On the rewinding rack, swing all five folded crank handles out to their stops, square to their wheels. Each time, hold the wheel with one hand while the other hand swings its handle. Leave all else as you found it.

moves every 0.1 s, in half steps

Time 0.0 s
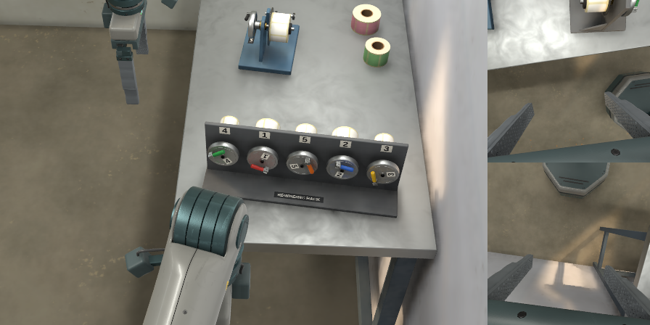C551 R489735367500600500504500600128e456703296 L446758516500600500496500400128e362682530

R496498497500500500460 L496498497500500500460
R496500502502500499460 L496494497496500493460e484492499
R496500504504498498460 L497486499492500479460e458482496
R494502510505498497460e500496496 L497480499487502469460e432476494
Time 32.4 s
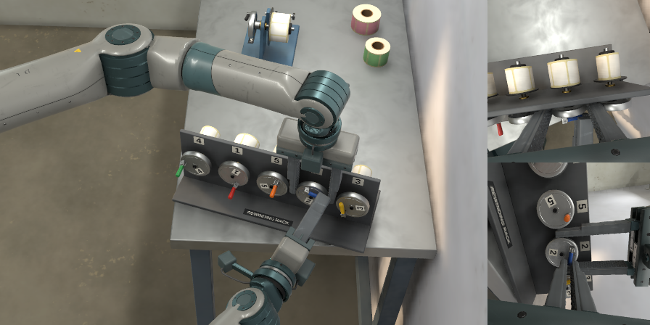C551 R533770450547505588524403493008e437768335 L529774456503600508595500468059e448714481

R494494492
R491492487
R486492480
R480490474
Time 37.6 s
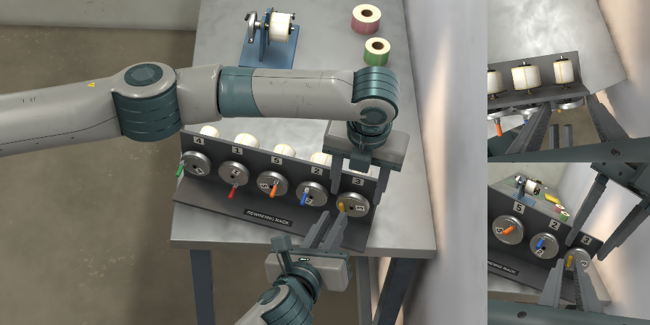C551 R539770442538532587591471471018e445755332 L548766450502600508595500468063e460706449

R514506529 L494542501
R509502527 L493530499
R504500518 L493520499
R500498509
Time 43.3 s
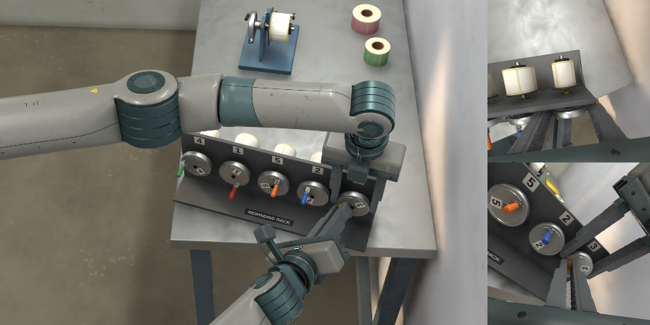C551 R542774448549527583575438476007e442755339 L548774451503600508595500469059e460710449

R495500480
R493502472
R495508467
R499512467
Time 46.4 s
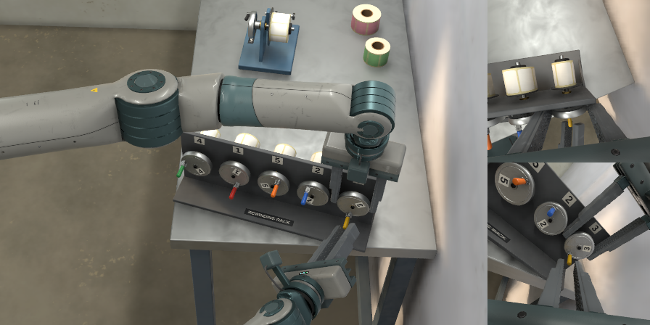C551 R545779440548526584575439476018e442759335 L548774451503600509595500469059e460710450

L494496492500502500510
R495496498 L494496492500502500504
R496496496 L493494495
R495500485497504499500 L490476498
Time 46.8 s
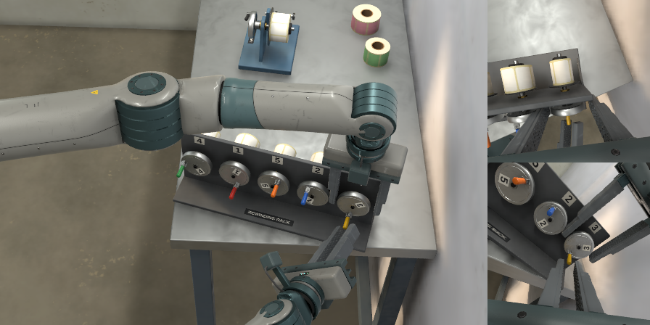C551 R545779440548526584575439476018e442759335 L548773450502600509595500468067e460710449

R493502472 L489454496
R483494453 L490422494
R469478442 L488402488500502500500
R460466442 L480406492499512498500
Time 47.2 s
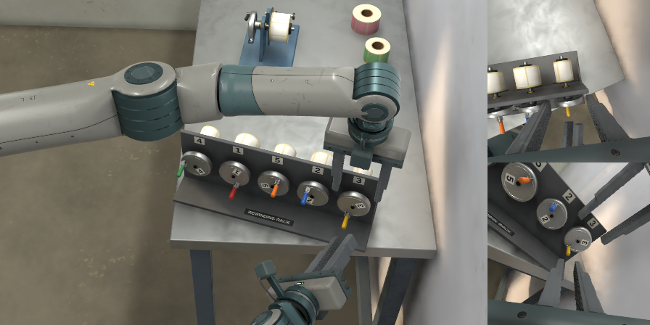C551 R542778433549527583575438476018e441763326 L548761449503600508595500467063e460704448

R455458451 L469424500498522496500
R457458463500500500532 L460448513497536495500
R461460470 L451468522496548493500
R466462472 L443480524496560493500e454514619
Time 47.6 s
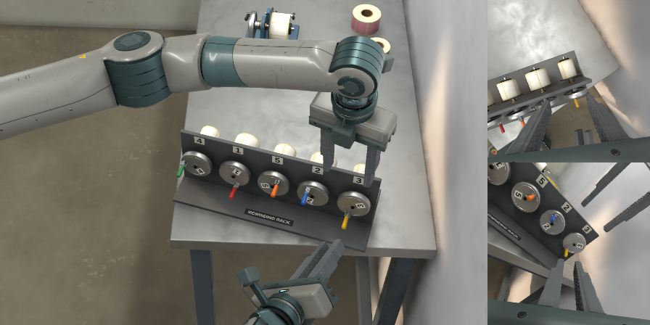C551 R536772427550527582575438475018e440768315 L542753452508599506585496448063e456702464

R468464471e501504462 L436484528497570490481e443516624
R470468475 L422482532498586487500e428518634
R474472479 L409482541501600484500e412522642
R482480487 L398480546505612479500e397522643
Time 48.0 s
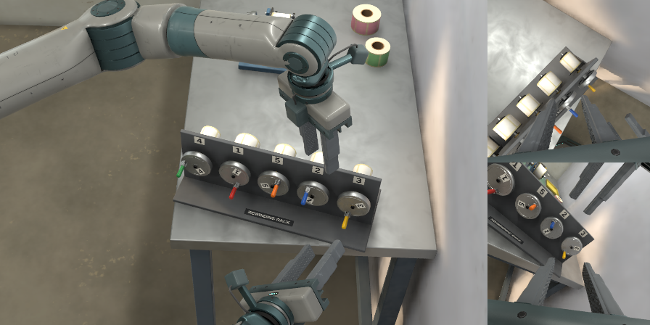C551 R532767423550527582575438475050e440769309 L530750458518598500550491414044e444705487

L394480548509616478500
L398480546513612476500
L407482542515604477500
L425486533513582480500
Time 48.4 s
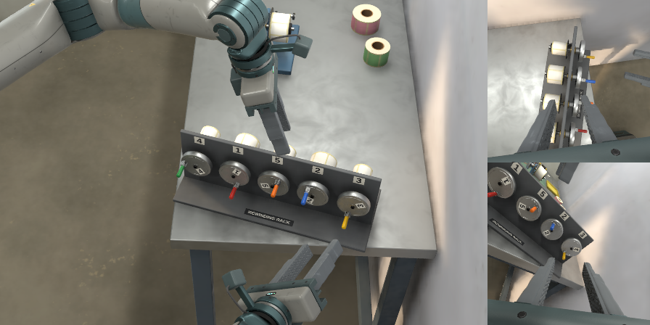C551 R531766423549527583575438476050e440769308 L514747466530595493489496401044e425708509

L446488522511558486500
L470494511505532493500
L484496504503516496500
hold
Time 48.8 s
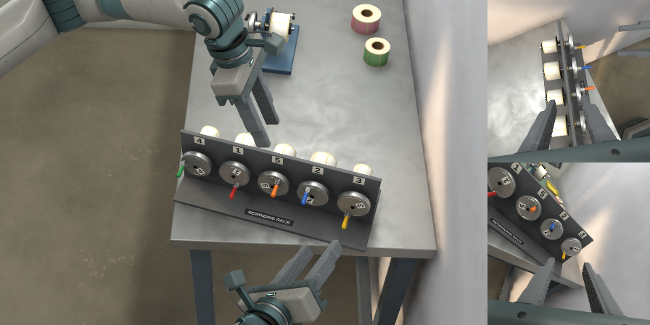C551 R531766422549527583575438475050e440769307 L509746468533594490469500405044e417709515

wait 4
R497498499
hold
hold
R497498499 L504506496
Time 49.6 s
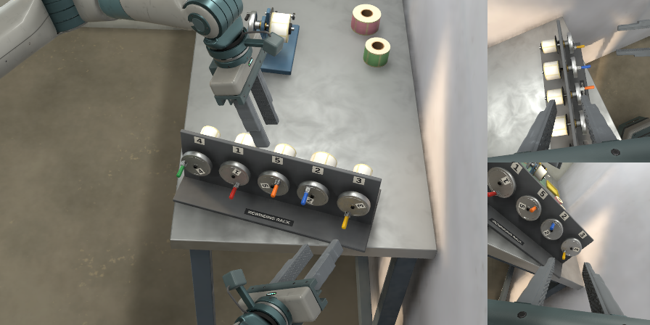C551 R531766423549527583575438476050e440769308 L508746468533594489469500405044e416709515

L511518495
L516536492
L519550493
L520560490
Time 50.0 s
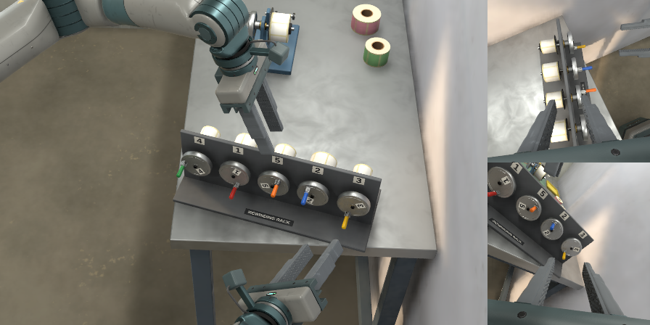C551 R531766423549527583575438475050e440769308 L511751467532594489469500405044e418711514

L520562490
L516554492e510516493
L513538494e508510494
L507522496
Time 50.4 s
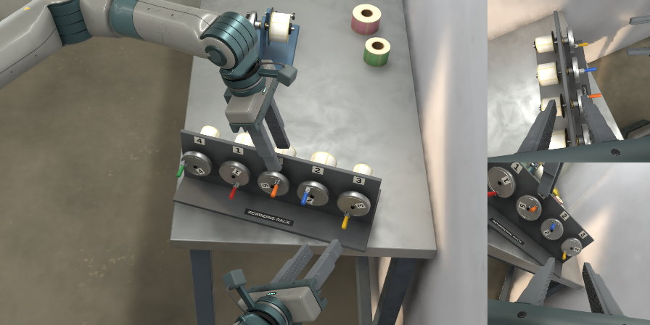C551 R531767423549527583575438476050e440769308 L514761466532594489469500405044e419715513

hold
hold
L496498497500500500460
L496496497500500500460
